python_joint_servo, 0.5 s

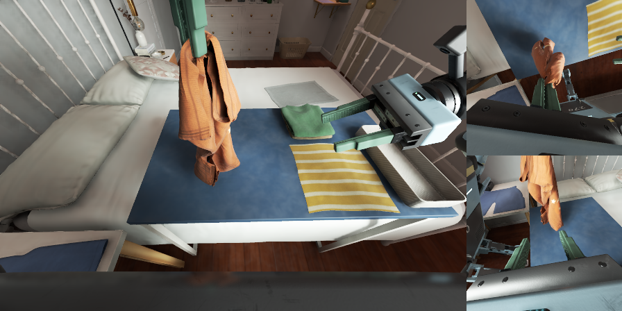R joints 75 57 -17 121 -60 76 -38, 425 -186 1037, 4 88 -47, 100 0 8, 60. L joints 157 16 -83 83 -57 109 45, 444 49 1166, -1 0 -100, -49 -87 0, 3. Torso joints 337. Base. Head 0 52. Camera 212 0 1231, 62 0 -78, 0 -100 0
right.servo_j([1.304, 0.991, -0.294, 2.118, -1.055, 1.332, -0.659])
right.gripper.move(0.060)
left.servo_j([2.736, 0.285, -1.454, 1.445, -0.992, 1.902, 0.779])
left.gripper.move(0.003)
torso.move(0.337)
base.move(0.000, 0.000, 0.000)
head.move(0.000, 0.899)

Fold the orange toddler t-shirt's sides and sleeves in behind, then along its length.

left.gripper.move(0.004)
